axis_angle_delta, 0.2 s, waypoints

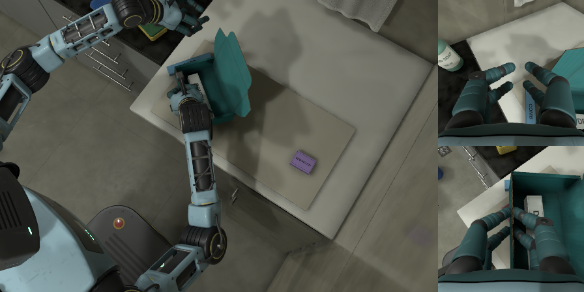R 553 82 909, 32 56 -77, 87 -50 0, 0, tips 19 -5 131, 19 7 132, -19 5 131, -19 -7 131. L 737 192 980, 74 -33 -59, -41 -91 0, 15, tips 18 30 131, 19 -1 127, -19 -4 127, -19 30 131. Base. Camera 251 -322 2045, 22 19 -96, 67 -75 0

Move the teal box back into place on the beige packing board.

right position: -0.4 -3.5 -0.2; rotation: -0.11 -0.09 0.99 7.1; gripper: 0.0; thumb: 0.0 1.6 -0.9; index: 0.0 -2.7 -1.6; middle: 0.0 -2.5 -1.5; ring: 0.0 2.4 -1.4
left position: 0.0 -0.1 0.0; gripper: 1.4; thumb: 0.0 0.0 0.0; index: 0.0 0.0 0.0; middle: 0.0 0.0 0.0; ring: 0.0 0.0 0.0
base: 0.0 0.0 0.0
